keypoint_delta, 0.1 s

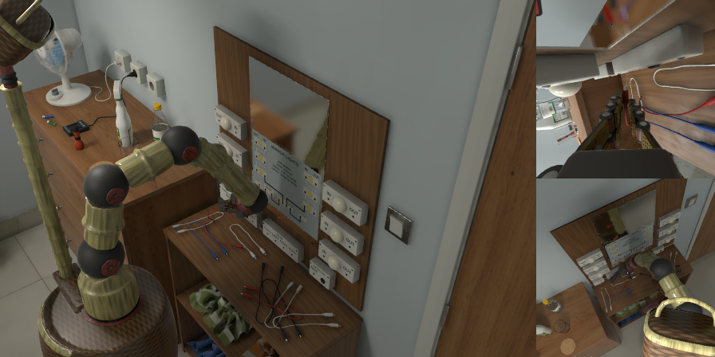R -154 1382 1653, -39 63 67, 25 77 -58, 11. Base. Camera 1513, 0 60 80, 100 0 0

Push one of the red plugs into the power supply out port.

R480531525489485503486471522 B500500500
